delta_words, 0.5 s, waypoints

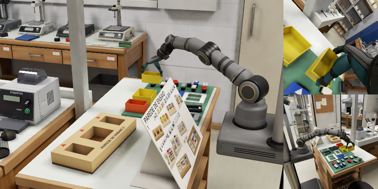R 54 679 1962, 0 100 0, -95 0 32, 81, tips 13 -14 101, 18 95 101, 3 94 103. Base. Camera 793, 0 38 93, 100 0 0

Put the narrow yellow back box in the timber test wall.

R left 1 up 1 near 1 tipaway 0t498504501i500490503m500495501 B501591500
